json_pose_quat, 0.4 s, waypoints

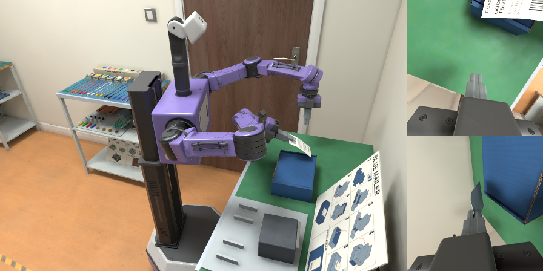R 488 -23 931, 91 0 -41, -41 0 -91, 0. L 571 128 926, 0 -17 -98, -100 0 0, 0. Base. Camera 353 -1079 1641, -18 82 -55, 98 17 -7
{"right": {"position": [0.488, -0.023, 0.931], "rotation": [0.385, -0.592, 0.593, -0.386], "gripper": 0.000}, "left": {"position": [0.571, 0.128, 0.926], "rotation": [0.063, 0.705, -0.703, 0.061], "gripper": 0.000}, "base": [0.000, 0.000, 0.000]}

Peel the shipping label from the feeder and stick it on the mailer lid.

{"right": {"position": [0.488, -0.024, 0.931], "rotation": [0.385, -0.592, 0.594, -0.385]}, "base": [0.000, 0.000, -0.016]}
